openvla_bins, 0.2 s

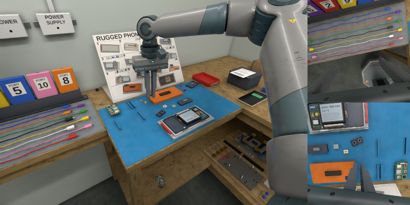R -13 -33 638, 0 83 56, -95 18 -27, 11. L -454 -3 283, 0 83 56, 88 -26 39, 128. Base. Head -28 34. Camera 384, 0 -83 -56

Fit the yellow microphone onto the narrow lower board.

119 134 136 128 144 137 22 128 128 128 128 128 128 255 128 128 128 128 128
